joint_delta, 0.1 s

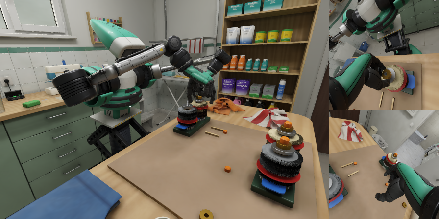R joints 113 48 -81 97 84 -76 38, 569 -134 229, -2 8 -100, 97 26 0, 41, tips 15 8 125, 15 85 126, 7 43 74, -10 41 66, -21 39 60. L joints 112 30 -91 69 135 -110 -102, 484 119 175, 0 0 -100, 88 47 0, 20, tips 13 -23 125, 15 -70 125, 7 -45 62, -10 -43 56, -22 -42 51. Torso joints 218. Base. Camera 734 -709 413, -46 82 -35, 88 48 -3

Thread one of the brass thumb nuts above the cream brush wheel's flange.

R499501500502500501500499t500500500i500500500m500500500r500500500l500500500 L514604490614512674734501t501500499i500499500m500501501r500500500l501500500 B500500500
